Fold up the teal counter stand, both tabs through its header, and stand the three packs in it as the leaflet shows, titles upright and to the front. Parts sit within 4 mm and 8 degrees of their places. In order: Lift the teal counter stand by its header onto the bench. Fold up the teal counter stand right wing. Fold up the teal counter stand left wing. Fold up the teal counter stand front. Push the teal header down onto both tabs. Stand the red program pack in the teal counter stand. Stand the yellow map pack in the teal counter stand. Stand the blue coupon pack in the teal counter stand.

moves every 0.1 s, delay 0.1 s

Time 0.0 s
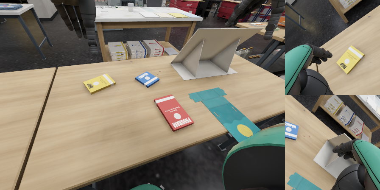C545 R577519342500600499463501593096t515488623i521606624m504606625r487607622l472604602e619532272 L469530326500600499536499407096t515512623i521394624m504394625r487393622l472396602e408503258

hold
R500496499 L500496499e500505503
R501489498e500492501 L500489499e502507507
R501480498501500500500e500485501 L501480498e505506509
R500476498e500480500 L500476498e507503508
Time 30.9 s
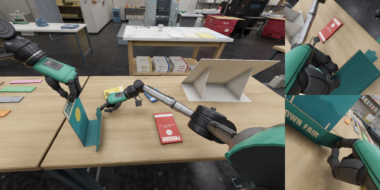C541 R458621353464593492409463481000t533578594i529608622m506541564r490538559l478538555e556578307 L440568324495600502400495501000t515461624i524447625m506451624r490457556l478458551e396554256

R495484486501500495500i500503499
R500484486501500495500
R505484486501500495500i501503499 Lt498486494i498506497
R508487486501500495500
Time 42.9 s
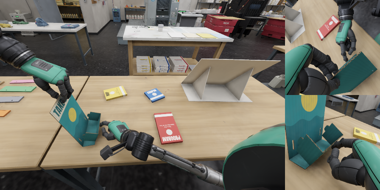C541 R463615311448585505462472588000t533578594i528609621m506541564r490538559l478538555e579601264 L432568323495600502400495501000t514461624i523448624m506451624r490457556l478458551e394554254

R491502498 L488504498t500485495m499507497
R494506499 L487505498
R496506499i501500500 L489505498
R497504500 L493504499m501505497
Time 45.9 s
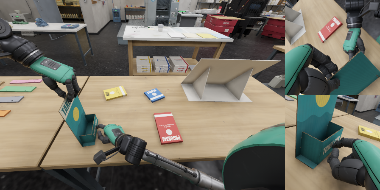C541 R459620311447585505462471588000t533578594i529611620m506541564r490538559l478538555e574603262 L438568324495600502400495501000t514462624i523448625m505451624r490457556l478458551e396555256

R520487508i500498501e520489511 Lt500501500i500499500m500499500
R524479512i499501500 Lt500502500i500498500m500498500
R528472515 L501500500t500502500i500497500m500497500
R529469516i499502499 Lt500505500i500494500m500492500r500501501l500501501
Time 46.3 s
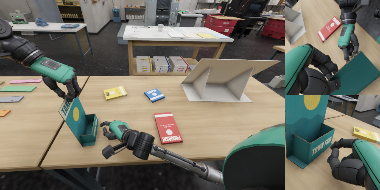C541 R466615313448585505462471588000t533578594i530608622m506541564r490538559l478538555e581599265 L438568324495600502400495501001t515464624i523446625m505449625r490457556l478458551e396555256

R529467516 Lt500509500i500489500m500486500r500503503l500500503
R527469515 Lt500507500m501488501r500502506l500501504
R518480510 Lm501492501r500501504l501503504
L500499500r500500503l501502505
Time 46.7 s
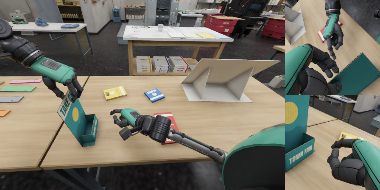C541 R479601320448585505461471588000t533578594i529610621m506541564r490538559l478538555e593590271 L438568324495600502400495501021t515472624i523436625m506436625r490460560l478459554e396555256

L500496500i500499500r500500502
L500491500m500499500r500500502
L500480500r500500502l500500502e498485503
L501470498t500502500i500497501m500497500r500500502e494475502
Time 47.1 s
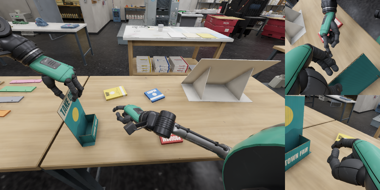C541 R479601320448585505461472588000t533578594i529610621m506541564r490538559l478538555e593590272 L438566324495600502400495501023t515473624i523434625m506434625r490460563l479461558e396554256

L500466490t500508500i500492501m500492500r500500502e491477497
L498467479t500513500i500486500m500487500r500500502e487481490
L496470465t500517500i500483500m500483500e481485479
R500499499 L495473455t500518500i500482500m500482500e478490472
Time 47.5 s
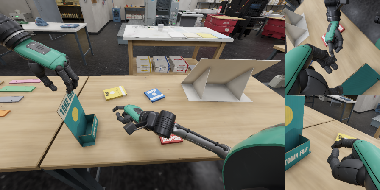C541 R479601320448585505461472588000t533578594i529610621m506541564r490538559l478538555e593590271 L438554320495600502400495501037t515479624i523427626m506427626r490460565l478461560e392545255

L495475449t500519500i500482500m500482500e479495469
L495475448t500519500i500483500m500482500
L496474448t501517498i500485498m500484499
L496477451
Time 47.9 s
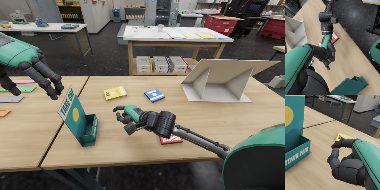C541 R479601320448585505461472588000t533578594i529610621m506541564r490538559l478538555e593590272 L436544301495600502400495501084t514502625i523403626m506404626r490460566l478461560e384542244

L497486468
L498495487
hold
hold
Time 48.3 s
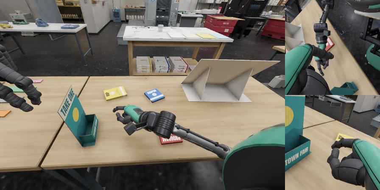C541 R479601320448585505461472588000t533578594i529610621m506541564r490538559l478538555e593590272 L434538288495600502400495501096t515512623i523399626m506394625r490460566l478461560e380541236

hold
hold
hold
L499499499
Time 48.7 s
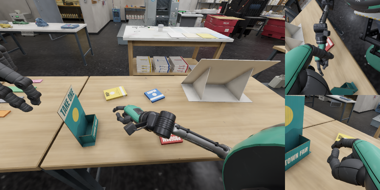C541 R479601320448585505461472588000t533578594i529610621m506541564r490538559l478538555e593590271 L434538288495600501400495501096t516513623i523399626m506394625r490460566l478461560e380541236

hold
hold
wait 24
Rt500491510i499503498m500500505r500500501
Rt499464528i497510494m500508528r500499515l501498504
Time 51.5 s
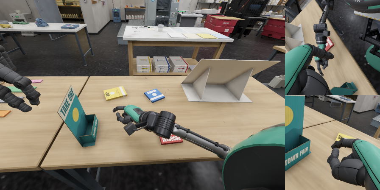C541 R479601320448585505461472588000t533578594i529610621m506541564r490538559l478538555e593590271 L434537288495600501400495501096t516513623i523399626m506394625r490460566l478461560e380541236

Rt491420529i494516489m499538549r498519546l500503530
Rt486400506i493516488m498573543r494565554l495536550
Rt487422490i495511491m499582517r496593529l490579532
Rt494454481r499576502l491585499
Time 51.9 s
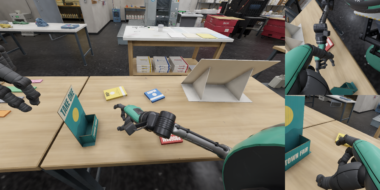C541 R479601320448585505461472588096t523493623i522626610m504589617r487572614l474550598e593590271 L434537288495600501400495501096t516513623i523398626m506394625r490460566l478461560e380541236

Rm500525492l495554480
Rt496494494m500508496r502511494l500519484
Rt496498497l501505494
Rt497499498
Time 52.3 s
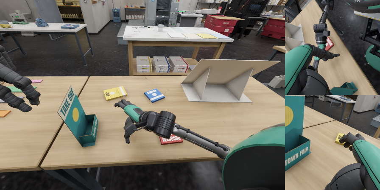C541 R479601320448585505461472588096t519464609i521630607m504629609r487629606l468622586e593590271 L434537288495600501400495501096t516513623i523398626m506394625r490460566l478461560e380541236

Rt498500498
hold
hold
hold
hold
